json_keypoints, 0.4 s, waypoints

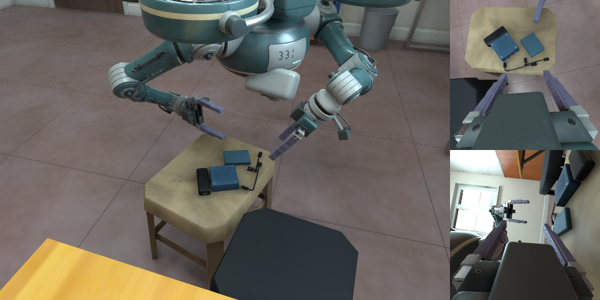R 77 -175 404, 96 28 9, 9 2 -100, 80. L 259 -100 419, -42 -32 -85, -60 80 0, 80. Camera 765 -554 940, -67 39 -63, 49 87 0
{"right": {"points": [-37.9, -208.6, 393.8, 72.6, -176.4, 454.2, 81.2, -174.3, 354.7]}, "left": {"points": [310.1, -62.2, 520.6, 229.3, -60.1, 418.7, 289.3, -140.1, 418.6]}}

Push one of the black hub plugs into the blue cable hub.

{"right": {"points": [31.6, -280.6, 402.6, 106.7, -201.3, 472.9, 133.8, -204.6, 376.8]}, "left": {"points": [310.3, -62.3, 520.6, 229.5, -60.0, 418.9, 289.3, -140.1, 418.6]}}
